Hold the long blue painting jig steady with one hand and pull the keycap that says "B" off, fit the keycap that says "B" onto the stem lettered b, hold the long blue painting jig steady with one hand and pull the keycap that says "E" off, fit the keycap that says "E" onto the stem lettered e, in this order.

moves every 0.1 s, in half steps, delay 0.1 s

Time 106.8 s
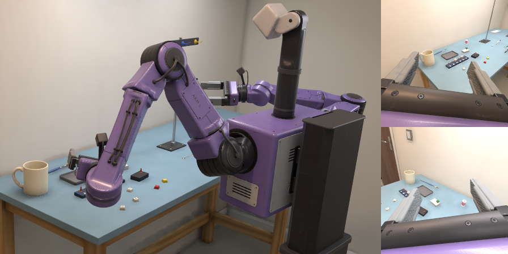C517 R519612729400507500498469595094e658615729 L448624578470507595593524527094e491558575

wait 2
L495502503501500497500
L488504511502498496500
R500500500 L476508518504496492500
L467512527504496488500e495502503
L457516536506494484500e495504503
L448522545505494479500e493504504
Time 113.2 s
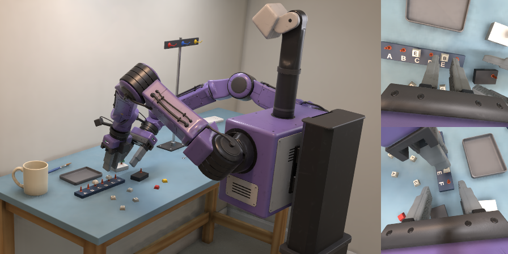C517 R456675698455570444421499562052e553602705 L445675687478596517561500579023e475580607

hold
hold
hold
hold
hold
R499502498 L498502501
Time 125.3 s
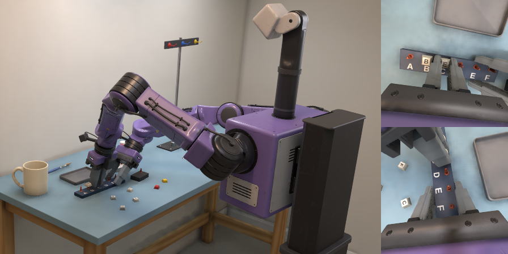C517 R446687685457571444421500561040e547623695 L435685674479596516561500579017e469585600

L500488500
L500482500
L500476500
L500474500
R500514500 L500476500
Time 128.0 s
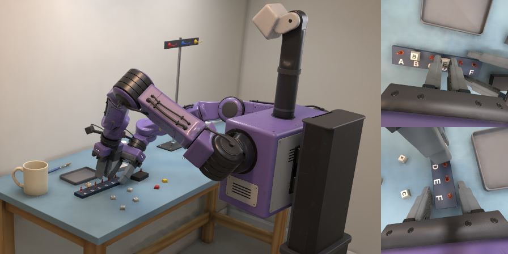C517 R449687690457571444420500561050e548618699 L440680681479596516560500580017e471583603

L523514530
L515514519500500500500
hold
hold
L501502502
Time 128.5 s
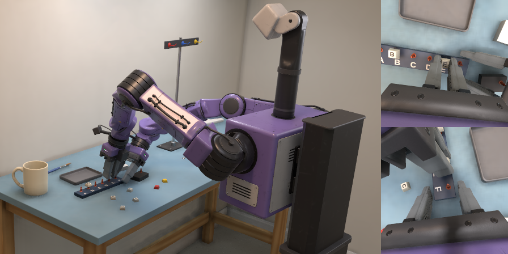C517 R451687692457571444420500561050e549616701 L444682687479597516560500580017e473585609

R500500500500500500460
R500500500500500500460
R500502500500500500460
hold
hold
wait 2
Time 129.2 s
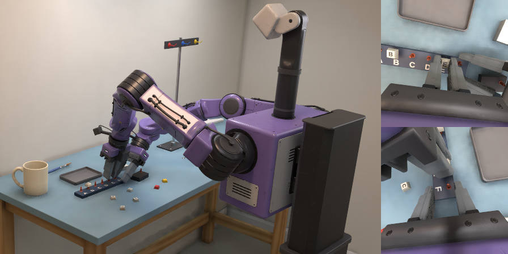C517 R451687692457571444420500560040e549616701 L444682687479597516560500580017e473585609

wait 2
L500502500
L500506500
L500508500
L500512500
L500512500
L500516500
L500520500497498499500
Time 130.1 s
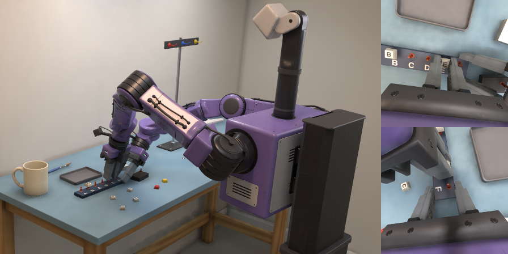C517 R451687692457571444420500560040e549616701 L445684687479596516560500580017e473585609

L500524500
L500526500
L500524500499500498500
hold
L499510498
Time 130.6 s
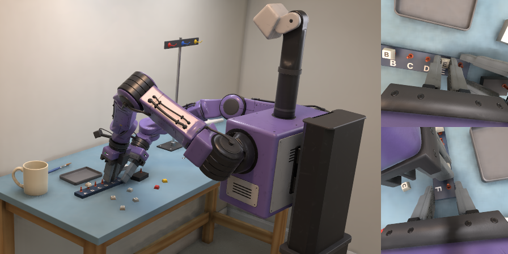C517 R451687692457571444420500561040e549616701 L445685687478596515560501580017e473586610

L499502498
L499498498
L500496500
hold
hold
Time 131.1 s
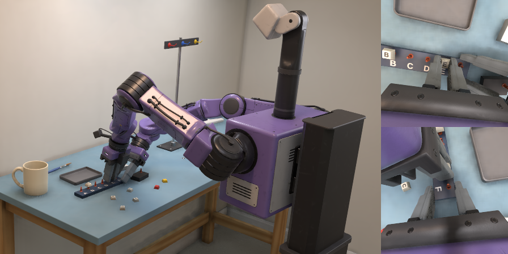C517 R451687692457571444420500561040e549616701 L445685687479597515560500580017e472586610

hold
R500500500
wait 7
R502500499500500500512 L500496500501500502510
L500496500501500502505
R502500499
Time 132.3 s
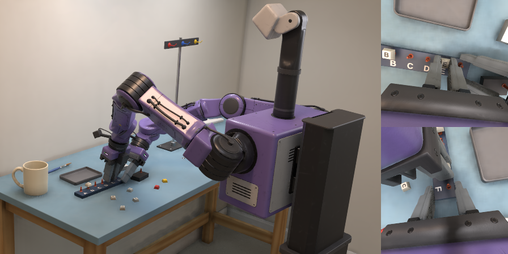C517 R451687692457571444420500560052e549616701 L444685687479597515560500580027e473586610

hold
hold
hold
hold
hold
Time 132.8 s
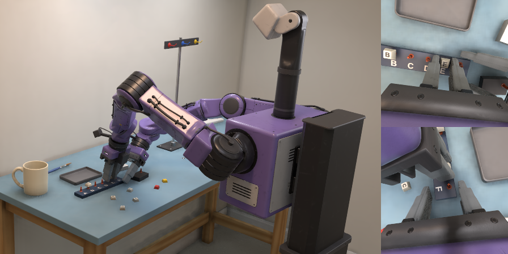C517 R451687692457571444420500560052e549616701 L444685687479597515560500580022e473586610

R500498500 L500498500
R502492503 L500490500
R504480507 L500478500
R510460515 L502458499
R518440524 L505438497
R526424535 L512418492
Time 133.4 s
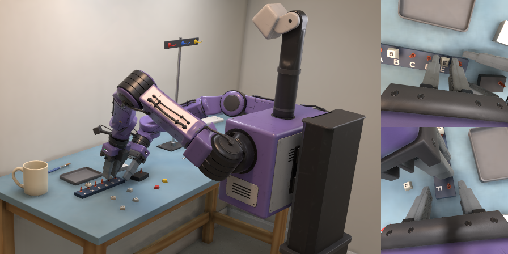C517 R452683694457571444420500560052e550611703 L444680687479597515560500580022e473584608

R535416544500500500540 L520408487499500498540
R541414550500500500540 L533408478499500498540
R543418553500500500527 L544418468499500498540
R541430550 L547434466500500500534
R535442544 L544450465
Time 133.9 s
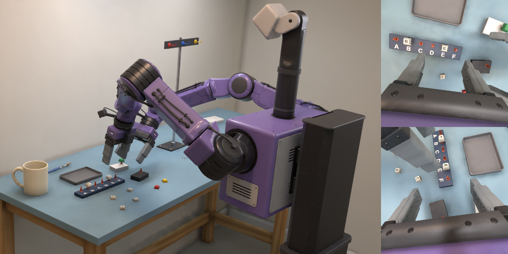C517 R460667704456571444421499561094e557596708 L450663683479597515560500580094e476574600

R527458533 L535466474
R518472524 L525478480
hold
hold
hold
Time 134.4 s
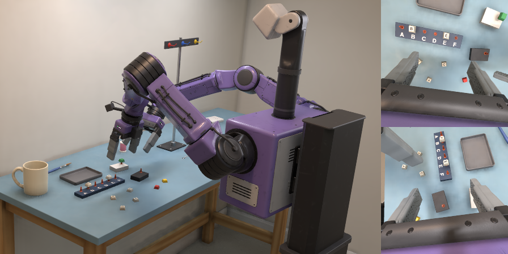C517 R463661708457571444421500561094e560592710 L455658679479597516560500580094e478570595

hold
hold
hold
hold
hold
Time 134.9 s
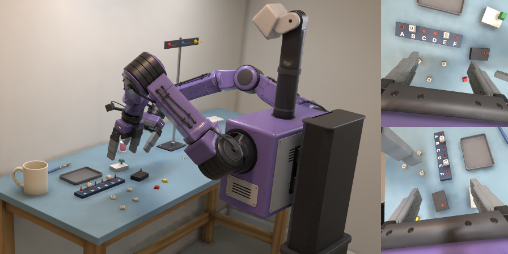C517 R463661708457571444420500561094e560592710 L455658679479597515560500580094e478570595

hold
hold
hold
hold
hold
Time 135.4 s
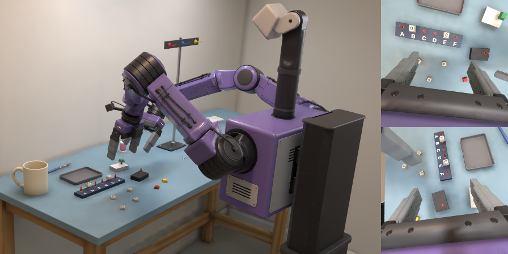C517 R463661708457571444420500561094e560592710 L455658679479597515560500580094e478570595

done
